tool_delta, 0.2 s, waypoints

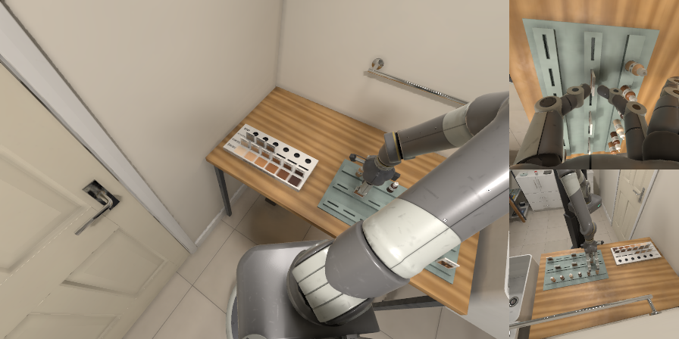R 432 789 444, 6 99 10, 56 -11 82, 10, tips 0 -18 176, 30 122 159, 0 16 178, -30 125 157. Base. Camera 894, 0 84 55, 100 0 0

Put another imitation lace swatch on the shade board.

R493501503500499500501t500501500i500503497m500499500r500500500 B500500500
